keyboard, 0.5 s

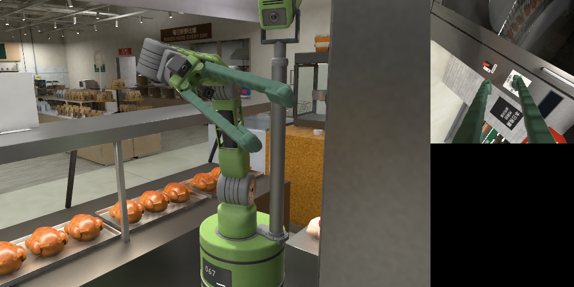R 79 84 538, 65 31 -70, 62 -74 25, 70. Camera 1746, -1 23 97, 100 2 0

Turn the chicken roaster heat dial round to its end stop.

> d52 r34 s60 k14 q5 l7
